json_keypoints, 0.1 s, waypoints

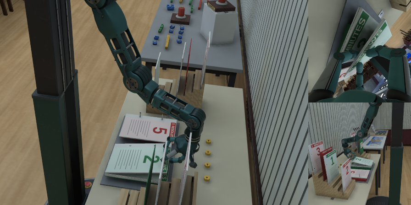R 369 -115 830, -64 1 -77, -77 0 64, 21, tips 0 -4 147, 23 13 136, -23 13 136. Base. Camera 445 -1264 1900, -10 82 -57, 99 16 6
{"arm": {"points": [446.7, -115.9, 922.1, 385.1, -115.3, 817.1, 353.8, -115.2, 843.5], "thumb": [0.0, -3.8, 147.3], "index": [22.7, 13.1, 135.9], "middle": [-22.6, 13.0, 135.8]}, "base": [0.0, 0.0, 0.000]}

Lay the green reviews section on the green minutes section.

{"arm": {"points": [446.8, -116.1, 906.9, 389.0, -115.2, 799.4, 354.4, -115.2, 827.2], "thumb": [0.0, 14.9, 132.0], "index": [20.6, 12.2, 136.8], "middle": [-19.3, 11.3, 135.7]}, "base": [-0.1, 0.0, 0.000]}
